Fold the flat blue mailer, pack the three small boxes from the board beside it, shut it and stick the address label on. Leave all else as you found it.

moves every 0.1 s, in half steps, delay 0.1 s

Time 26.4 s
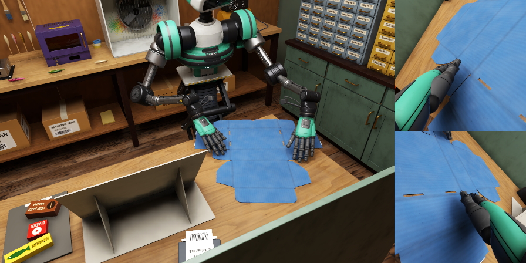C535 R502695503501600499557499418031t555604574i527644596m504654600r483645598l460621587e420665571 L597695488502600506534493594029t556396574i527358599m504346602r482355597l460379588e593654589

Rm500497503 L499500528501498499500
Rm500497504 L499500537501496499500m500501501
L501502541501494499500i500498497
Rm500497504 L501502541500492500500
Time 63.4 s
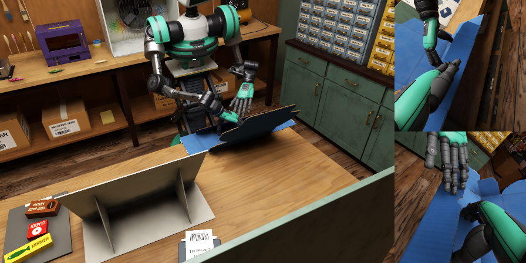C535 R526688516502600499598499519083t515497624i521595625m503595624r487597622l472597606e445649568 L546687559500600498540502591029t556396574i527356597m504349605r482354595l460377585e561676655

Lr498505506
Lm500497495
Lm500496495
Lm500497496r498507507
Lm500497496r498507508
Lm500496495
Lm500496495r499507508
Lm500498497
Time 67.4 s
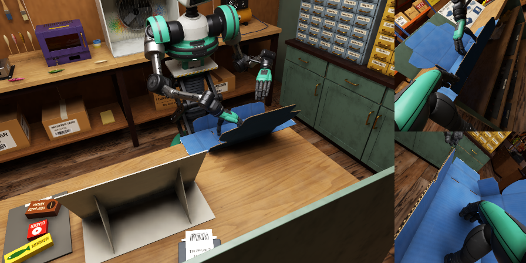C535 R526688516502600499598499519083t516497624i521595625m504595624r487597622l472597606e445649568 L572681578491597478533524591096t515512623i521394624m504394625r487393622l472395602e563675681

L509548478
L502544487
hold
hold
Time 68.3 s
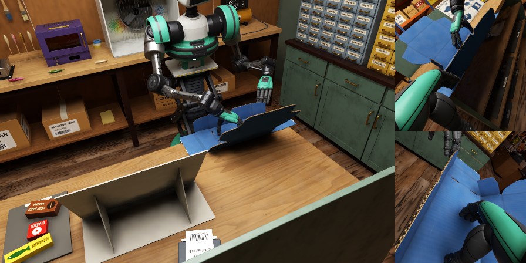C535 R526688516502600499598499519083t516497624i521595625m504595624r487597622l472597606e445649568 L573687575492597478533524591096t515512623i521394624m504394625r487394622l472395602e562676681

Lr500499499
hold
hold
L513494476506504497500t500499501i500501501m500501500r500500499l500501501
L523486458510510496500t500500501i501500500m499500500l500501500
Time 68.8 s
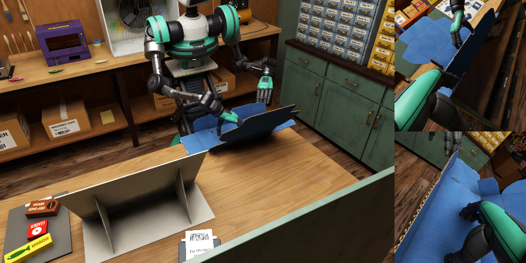C535 R526688516502600499598499519083t516497624i521595625m504595624r487597622l472597606e445649568 L573687575492597478533524591096t515512623i521394624m504394625r487393621l472395602e562676680

L528480448514514495500m500499500r500499500
L522480448514516495500i500499500m500499500l500499499
L512480444513518493500l500499500
L505482442513522493500
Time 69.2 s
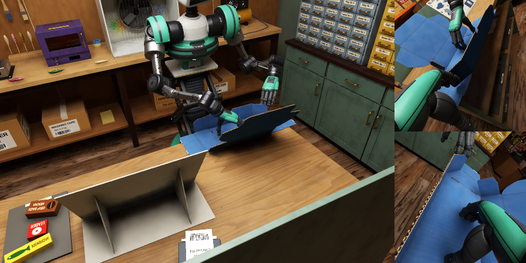C535 R526688516502600499598499519083t516497624i521595625m504595624r487597622l472597606e445649568 L578683566494599488543513589096t515512622i521394624m504394626r488393621l472396602e573673667

L495484441513526493500
L487486443511530492500t500500501
L480490447509534492500
L475492451506534494500m500499499
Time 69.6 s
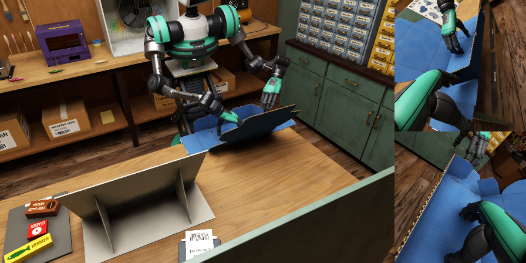C535 R526688516502600499598499519083t516497624i521595625m504595624r487597622l472597606e445649568 L576680554499600498563502577096t515511623i521395624m504394626r488393621l472396602e581665646

L474496461503536497500t500501500
L472502468500536500500
L471506475500536500500
L471506481501536501500i500497499
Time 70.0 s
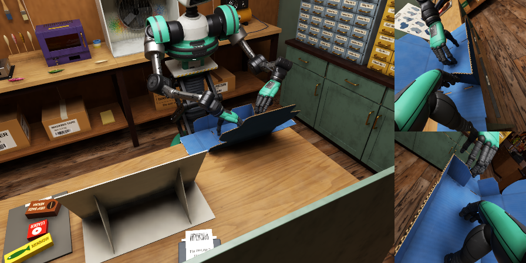C535 R526688516502600499598499519083t516497624i521595625m504595624r487597622l472597606e445649568 L571679548500600500581500559096t515512623i521396625m504393625r488393621l472396602e581660635

L469506488501532501500
L470508495500528500500i501497499
L472510505500520500500
L473510509500512500500
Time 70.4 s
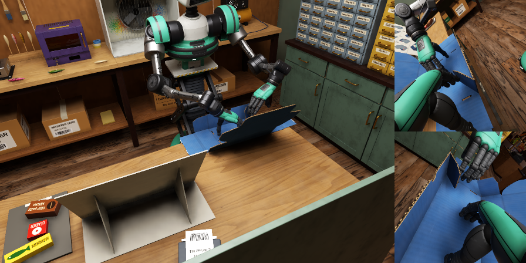C535 R526688516502600499598499519083t516497624i521595625m504595624r487597622l472597606e445649568 L564680547500600500591500541096t515512623i521394624m504393625r488393621l472396602e579658631

L483508508500506500500
Le492506500
hold
L501504496
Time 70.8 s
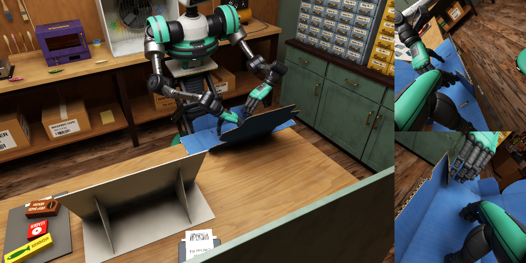C535 R526688516502600499598499519083t516497624i521595625m504595624r487597622l472597606e445649568 L562681549500600499592500539096t515512623i521393624m504393625r488393621l472396602e578659632

Li501500500
hold
Li500501500
hold
hold
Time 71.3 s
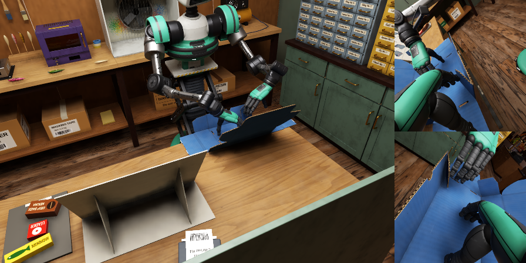C535 R526688516502600499598499519083t516497624i521595625m504595624r487597622l472597606e445649568 L562681548500600499592500539096t515512623i521394624m504393625r488393621l472396602e578659632

hold
Li500501501
L500504497
hold
hold
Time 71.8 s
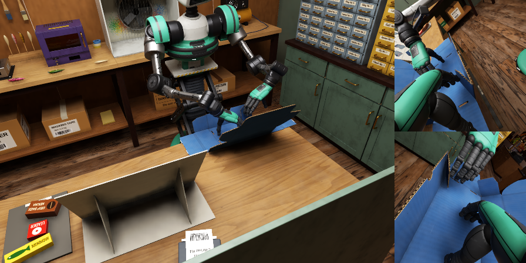C535 R526688516502600499598499519083t516497624i521595625m504595624r487597622l472597606e445649568 L562681549500600499592500539096t515512623i521394624m504393625r488393621l472396602e578660632

hold
L526492492500490506500m500501501r500501500
L547480488497480508500i501500500m500500501
L552470494496474510500
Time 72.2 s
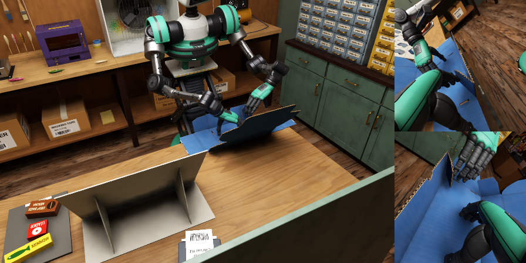C535 R526688516502600499598499519083t516497624i521595625m504595624r487597622l472597606e445649568 L566679548497600498589503545096t515512623i521395624m504394625r488394621l472396602e579659632

L541468505493472513500i500499500
L528464515490468515500
L521464524488468517500
L512472533490466515500
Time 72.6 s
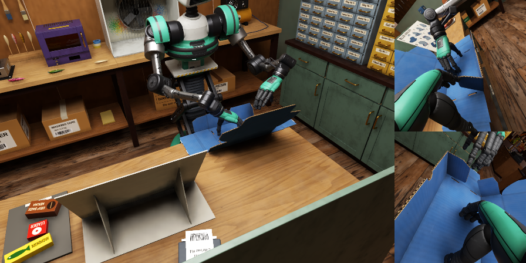C535 R526688516502600499598499519083t516497624i521595625m504595624r487597622l472597606e445649568 L572671551488599490576516563096t515512623i521395625m504393626r488394621l472396602e580662640

L506486538488466514500
L498500544487466512500
L495510549487466510500
L492516552487464510500
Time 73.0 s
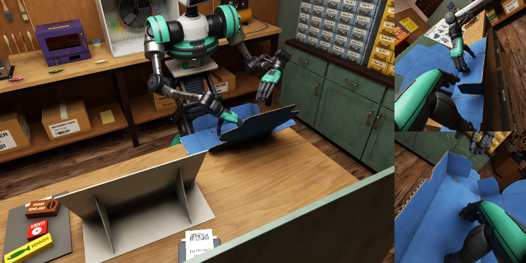C535 R526688516502600499598499519083t516497624i521595625m504595624r487597622l472597606e445649568 L572669559484596478559527576096t515512623i521395625m504393626r488394621l472396602e577669652

L491516551487464510500e436538589
L489516552489466508500e426530588
L491514548489468508500
L495510530494480506500
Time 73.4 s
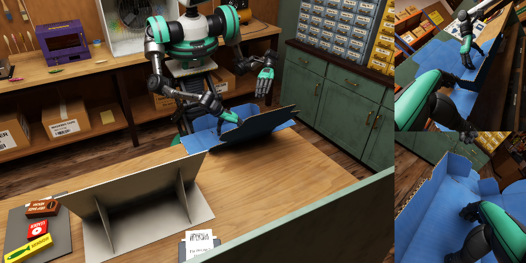C535 R526688516502600499598499519083t516497624i521595625m504595624r487597622l472597606e445649568 L570672571486592463534540585096t515512623i521395625m504393626r488394621l472396602e560677675

L500506508499492501500
hold
hold
R494506503i500501500 L521534507496490501500
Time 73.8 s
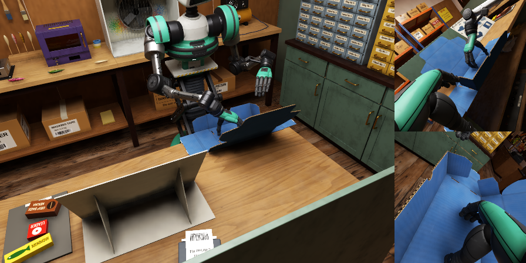C535 R526688516502600499598499519083t516497624i521595625m504595624r487597622l472597606e445649568 L569672572487591462530541586096t515512623i521395625m504393626r488394621l472396602e558677678

R494474503t499499501i500503501m500504502r500502500l500502499 L542564521489478503500e468492570
R494434508t500493500i500506500m501506501r500507500l500505497 L552580531487472504500e462486584
R495406515500502500500t500490499i500508499m501509500r500509500l500507496 L553578535486470503500e470480579
R488432522500514500500i500507499 L550578535486470503500e479476570
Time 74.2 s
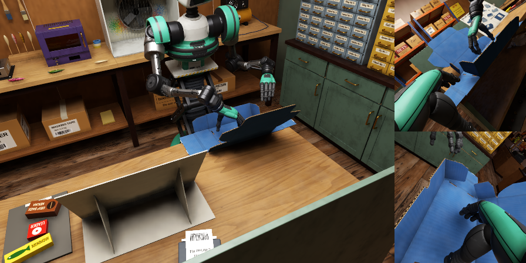C535 R525680517500600500598500519093t515493624i521600626m504600626r487602622l472600604e443648567 L578684576491588453516547586096t515512623i521395625m504393626r488394621l472396602e553676689

R485468522501528501500r500504500 L543578528487472501500e482478556
R484492521501536501500 L524578510492474500500e477488531
R487496521501538501500 L504580496494474500500e481494515
R485498522501538501500 L493580487494476500500e493496510
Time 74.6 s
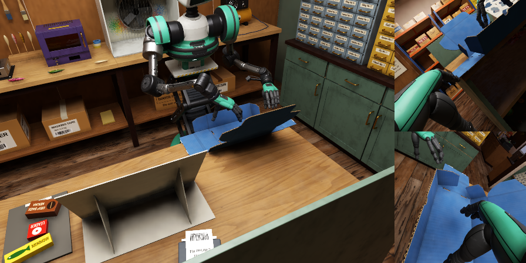C535 R522673522500600500600500499096t515488623i521605625m504606625r487607622l472604602e437650568 L585700580500584446499554584096t515512623i521395625m504393626r488394621l472396602e548672700

R485494522501538501500 L492574489496478499500e493500501
R485496522500538503500 L493548493499486499500
R484496521499538501500 L497518497499494499500
R484494521500536500500
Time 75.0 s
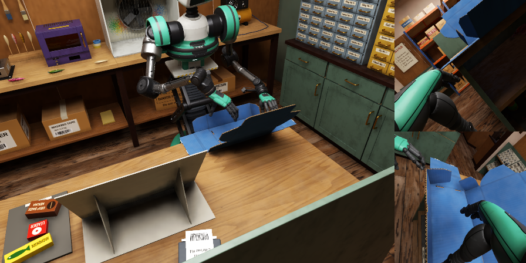C535 R519672527499600500595501468096t515488623i521605625m504606625r487607622l472604602e429655572 L585712578508582444488557581096t515512623i521395625m504393626r488394621l472396602e546672700

R484494521501536501500 L499500501
R485496522501538501500
R485496522500538503500
R485496522500538503500
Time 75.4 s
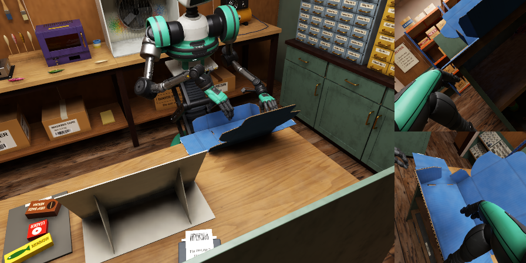C535 R516671531499600501585501447096t515488623i521605625m504606625r487607622l472604602e426657575 L584712578508582444488557581096t515512623i521395625m504393626r488394621l472396602e546672700

R487498521500536503500
R490518518501528501500
R496542513500518500500
R498562507500512500500
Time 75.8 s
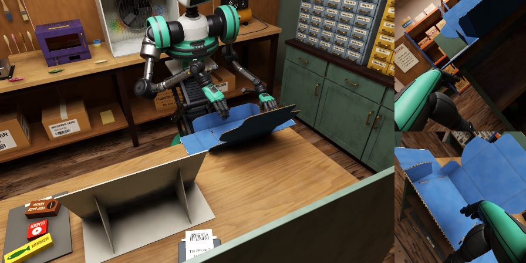C535 R513674535499600501569502428096t515488623i521605625m504606625r487607622l472604602e424661579 L584712578508582444488557581096t515512623i521395625m504393626r488394621l472396602e546672700

R501568504499508501500
R501564504500506503500
R501558504500504500500
R500548503
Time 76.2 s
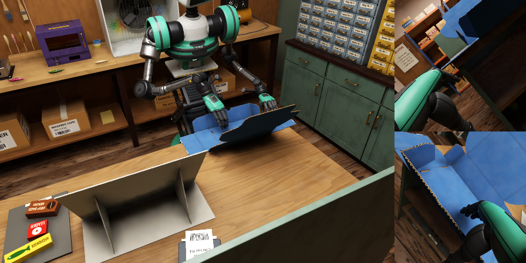C535 R514686536498600501566502425096t515488623i521605625m504606625r487607622l472604602e423663583 L584712578508582444488557581096t515512623i521395625m504393626r488394621l472396602e546672700

R499538501500502500500t500503501i500499501m500498500r500497500l500498501
R499534501m499497501
R500530497t500504501i500497501m500494502
R501528496t500501500i500497501m500495502r500496500l500498502
